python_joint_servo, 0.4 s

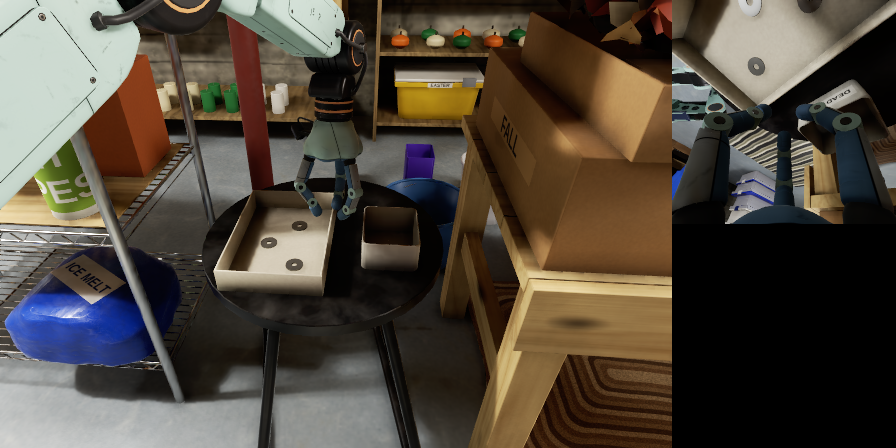R joints -22 44 62 -9 72 52, 557 207 656, -15 -13 -98, 89 -45 -8, 33, tips 0 -25 147, 21 12 146, -21 12 146. Torso joints 23. Camera 179 -267 1051, 51 63 -58, 77 -64 -1
arm.servo_j([-0.390, 0.762, 1.090, -0.162, 1.256, 0.914])
arm.gripper.move(0.033)
arm.move_thumb(0.000, -0.025, 0.147)
arm.move_index(0.021, 0.012, 0.146)
arm.move_middle(-0.021, 0.012, 0.146)
torso.move(0.023)

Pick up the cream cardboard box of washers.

arm.servo_j([-0.415, 0.852, 0.930, -0.178, 1.333, 1.213])
arm.move_thumb(0.000, -0.025, 0.146)
arm.move_index(0.021, 0.013, 0.146)
arm.move_middle(-0.021, 0.013, 0.146)
